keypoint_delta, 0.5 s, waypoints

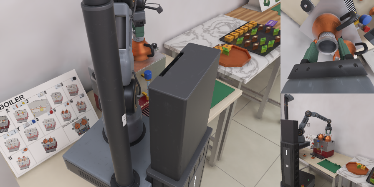R -32 484 1046, 0 100 0, 21 0 -98, 57. Base. Camera 1604, -3 63 77, 100 5 0

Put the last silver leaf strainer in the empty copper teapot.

R500525500502501491498501509 B500500500
